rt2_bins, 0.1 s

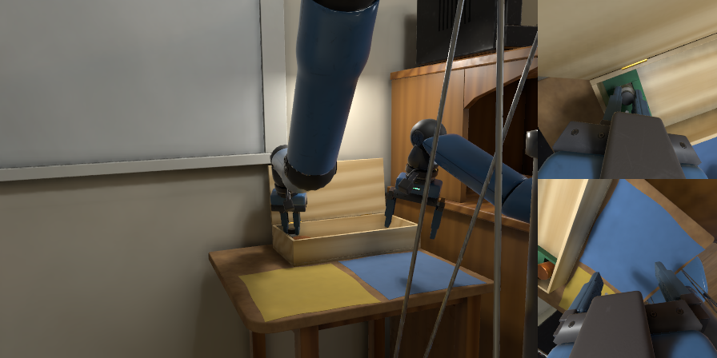R 411 -125 838, 26 0 -97, -68 -71 -18, 94. L 690 73 786, 30 -17 -94, -50 -86 0, 22. Base. Camera -437 484 1107, 95 -29 -14, -30 -95 -3

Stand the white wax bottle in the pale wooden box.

0 128 128 128 128 128 128 0 128 128 128 128 128 128 155 128 128 128
